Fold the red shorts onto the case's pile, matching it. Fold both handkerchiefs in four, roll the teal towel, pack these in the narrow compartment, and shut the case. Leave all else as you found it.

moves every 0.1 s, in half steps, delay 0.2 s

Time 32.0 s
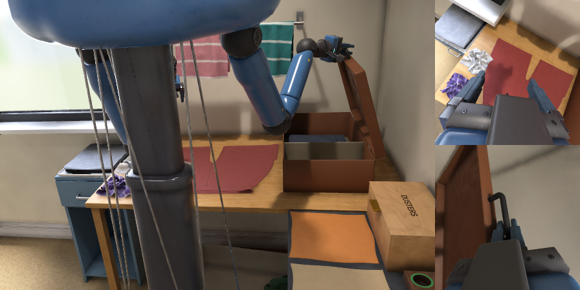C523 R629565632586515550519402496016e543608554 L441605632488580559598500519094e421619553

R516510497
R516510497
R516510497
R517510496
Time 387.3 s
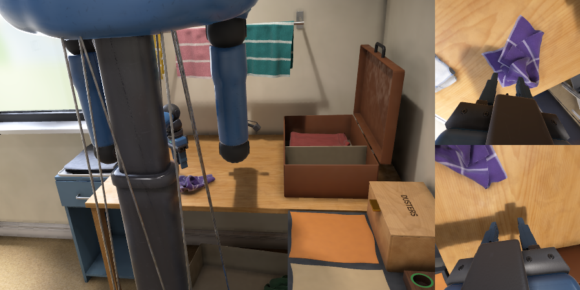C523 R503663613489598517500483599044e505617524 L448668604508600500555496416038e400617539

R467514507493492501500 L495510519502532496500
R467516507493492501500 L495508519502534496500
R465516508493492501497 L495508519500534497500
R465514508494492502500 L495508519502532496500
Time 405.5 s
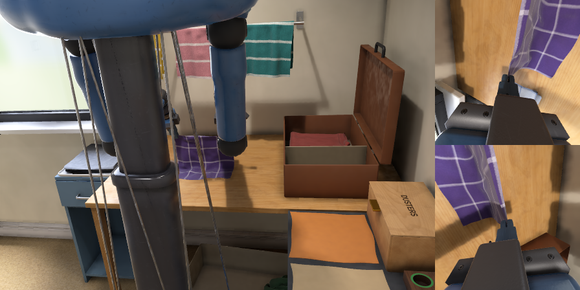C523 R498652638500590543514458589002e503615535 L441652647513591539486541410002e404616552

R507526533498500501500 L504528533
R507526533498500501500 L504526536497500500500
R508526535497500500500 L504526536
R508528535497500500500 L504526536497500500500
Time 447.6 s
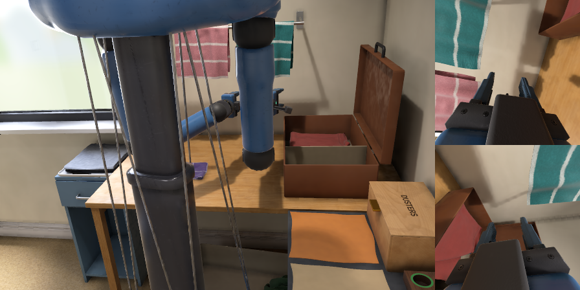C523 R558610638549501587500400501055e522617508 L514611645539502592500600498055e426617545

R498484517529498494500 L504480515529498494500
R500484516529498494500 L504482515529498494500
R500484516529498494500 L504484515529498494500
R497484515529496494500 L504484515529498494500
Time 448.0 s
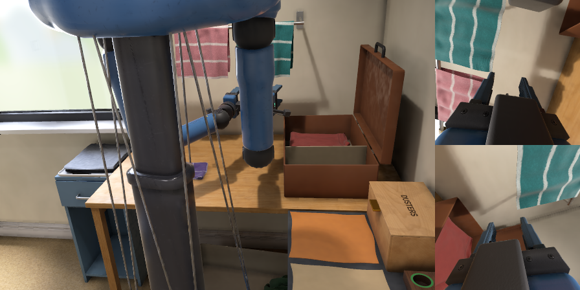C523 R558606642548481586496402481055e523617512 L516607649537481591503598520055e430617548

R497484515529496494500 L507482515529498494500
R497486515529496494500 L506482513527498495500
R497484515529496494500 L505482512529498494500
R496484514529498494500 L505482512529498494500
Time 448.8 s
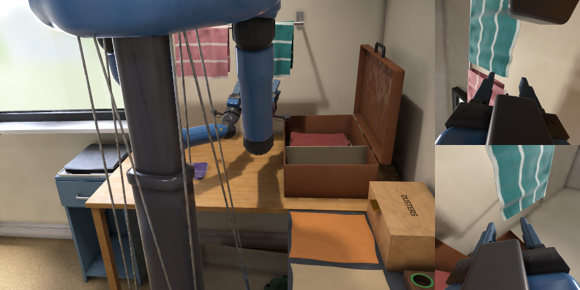C523 R556600649541443571490420441055e525613530 L518601655531441575510580559055e442613560

R499498498500500500500 L499498498500500500500
hold
R500498500 L500496500
R506494513 L505492509
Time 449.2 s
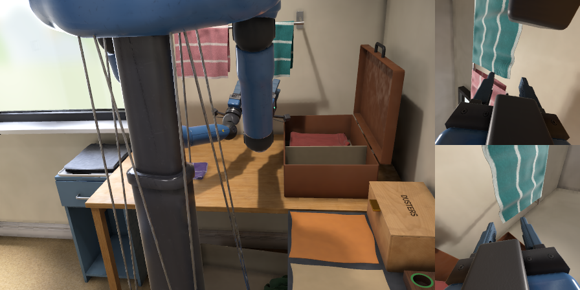C523 R556600649541441570490421439055e525612532 L518600655531440573510579561055e443612561

R511486529499498498500 L511486519
R514482535 L515482524
R512484534 L515482524
R510482531 L514482523
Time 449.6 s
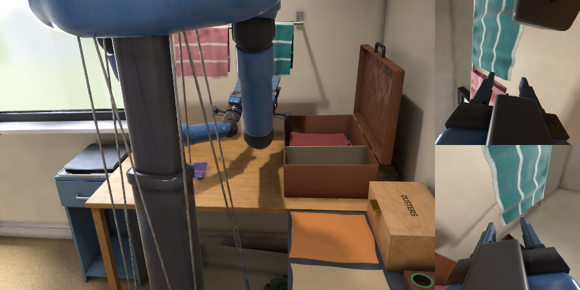C523 R558597654540441570490421439055e526611536 L520597659531440574510579561055e445611563

R510478528500498500500 L512478521
R510476525 L509474521
R512474524 L509472521
R511474519 L508472519
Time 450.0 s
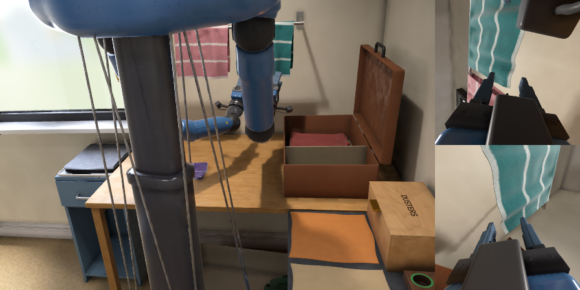C523 R561593661539441571491421439055e527608542 L523593664531440574510579561055e448609567

R510472518 L508472516
R506482511 L505482509
hold
hold
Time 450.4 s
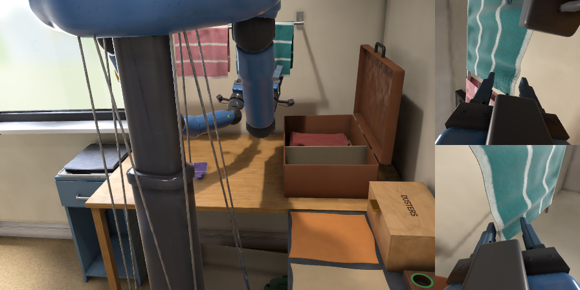C523 R563588665539441571491421439055e528606546 L524587667531440574510579561055e450608569

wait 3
L502500499
hold
R500500497
hold
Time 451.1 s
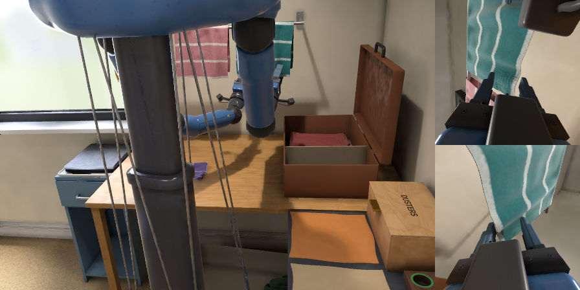C523 R563588665539441571491421439055e528606545 L525588667531440574510579561055e450608569

hold
R501496504500500500495 L503496503500500500495
R504494507500500500487 L504494507500500500487
R505492509 L502492509
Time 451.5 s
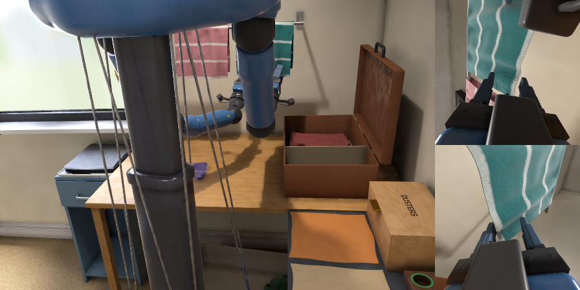C523 R563588665539441571491421439055e528606546 L525587667531440574510579561055e450608569

R504494507 L504492507
R503496503
hold
hold
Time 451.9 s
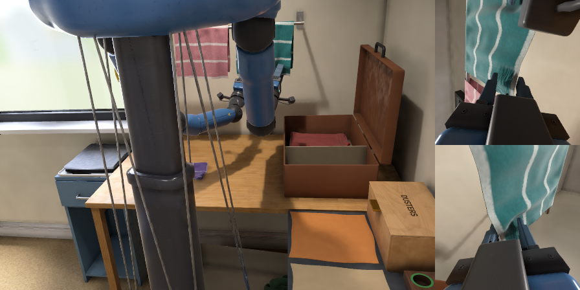C523 R564587666539441571491421439042e529605547 L526586669531440574510579561042e451607571

R499498498500500500490 L500498500500500500490
hold
hold
hold
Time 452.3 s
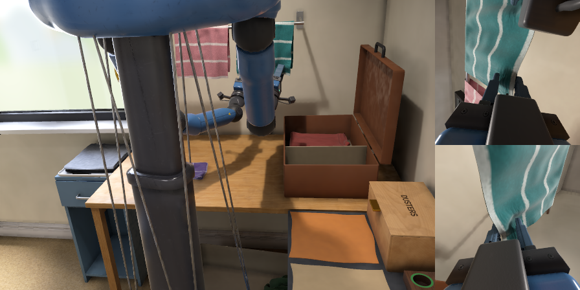C523 R564586666539441571491421439032e529605547 L526586669531440574510579561032e451607571

L499500498
hold
hold
hold
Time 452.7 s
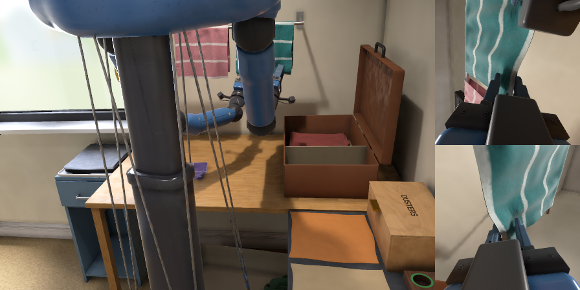C523 R564586666539441571491421439032e529605547 L525586669531440574509579561032e451607571

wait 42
R500500500500500500490 L500500500500500500490
hold
hold
hold
hold
hold
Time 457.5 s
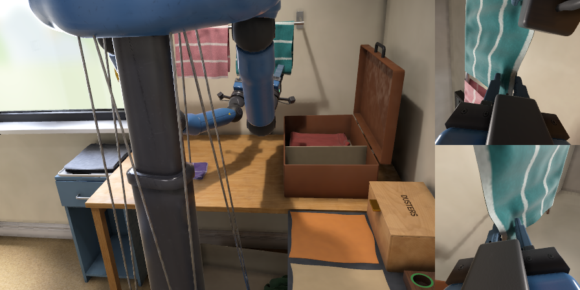C523 R564587666539441571491421439022e529605547 L525586669531440574509579561022e451607571

hold
hold
hold
hold
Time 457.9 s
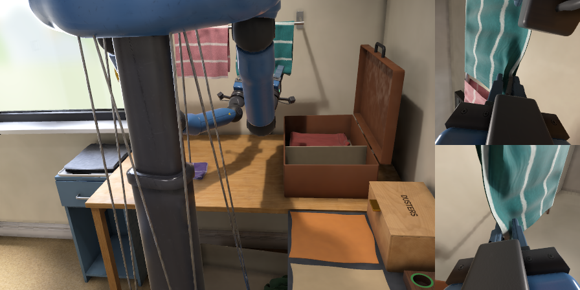C523 R564586666539441571491421439022e529605547 L525586669531440574509579561022e451607571

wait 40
R500498500500500500490 L500498500500500500490
R500498500500500500490 L500498500500500500490
R500498500500500500490 L499498498500500500490
R499500498 L499500498500500500493
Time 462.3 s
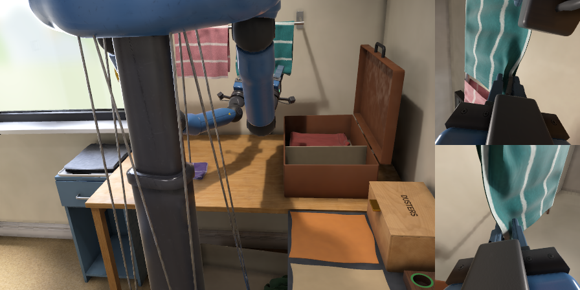C523 R564586666539441571491421439022e529605547 L525586669531440574509579561021e451607571

R499500498502500499494 L500500500500500500494
R500500500502500499494 L500498500502500499495
hold
hold
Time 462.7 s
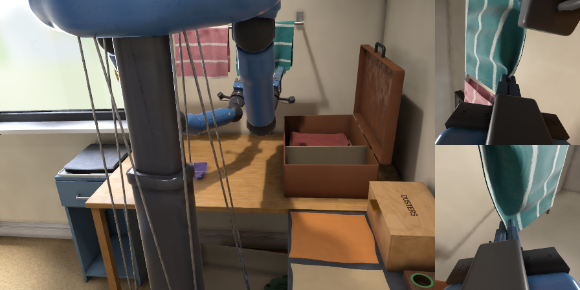C523 R564586666539441570490421439006e529605547 L525586669531440574510579561006e451607571

hold
R499498498
hold
hold
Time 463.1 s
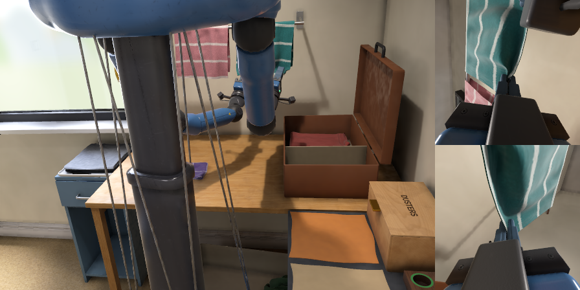C523 R564586666539441570490421439006e529605547 L525586669531439573510579561006e451607571

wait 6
L500500500
hold
hold
hold
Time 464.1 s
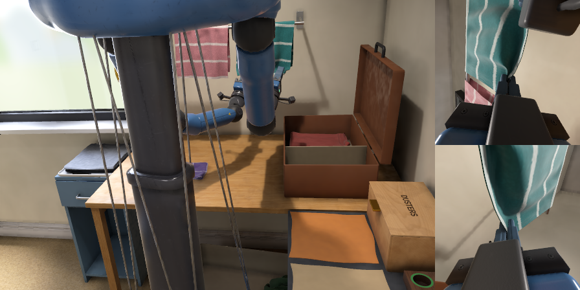C523 R564586666539441570490421439006e529605547 L525586669531439573510579561006e451607571

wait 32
R496514483494502502500 L497514487494502502500
R492530465490502503500 L494530474490502503500
R488534458487502503500 L492534465490502503500
R490530459487502503500 L492532468487502503500
R492532462487502503500 L493534470485502504500
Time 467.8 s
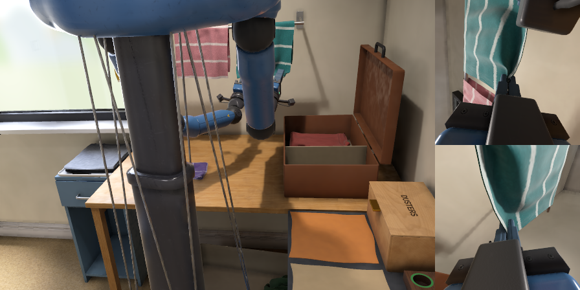C523 R563591662541445573491418443006e527609539 L525591666532444576509582557006e448610566

R493534464485504504500 L494534471485500504500
R494532468484504506500 L492532475483500504500
R493528472481504505500 L492526475480502504500
R493524472477504504500 L491524474477502504500
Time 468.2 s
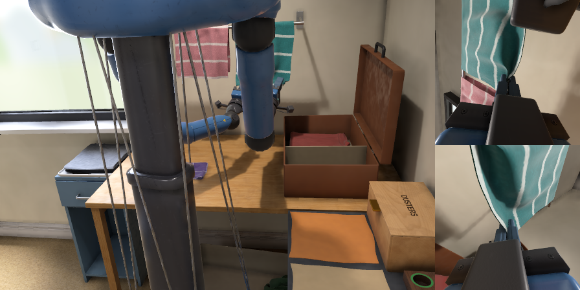C523 R561598653544455578492412453006e525614528 L523598659534453582507588547006e442613559

R491524474475502505500 L491524474475502505500
R491524474475502505500 L493524472475502505500
R493524472475502505500 L494524474475502505500
R494524474475502505500 L494526474474502503500
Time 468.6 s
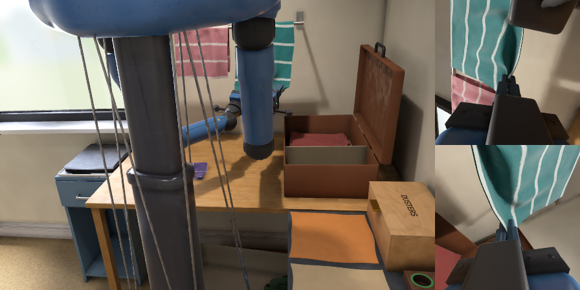C523 R559604647547471583495405469006e523616518 L521604653537470588505595531006e436615552

R492524475475504505500 L492524475474500503500
R491524474475504505500 L491524474475500505500
R491524474475502505500 L492524475475502505500
R492522475475500505500 L491524476475502505500
